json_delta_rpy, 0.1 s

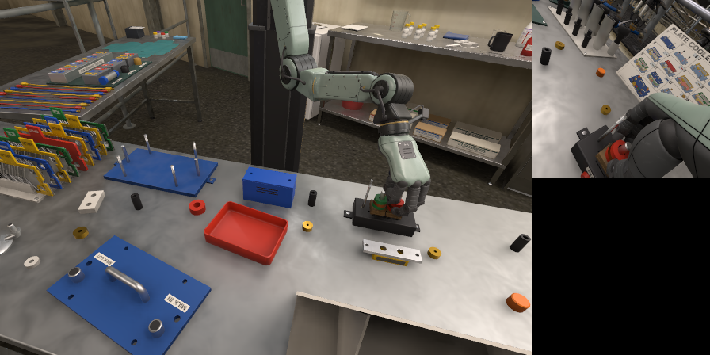R 542 407 74, 0 0 -100, 92 38 0, 23, tips 19 34 149, 31 77 150, 8 76 150, -13 49 76. Camera 1079 192 518, -77 -16 -62, -21 98 2

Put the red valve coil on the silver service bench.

{"arm": {"position": {"x": 0.0, "y": 0.0, "z": 2.7}, "grip": 0.07}}
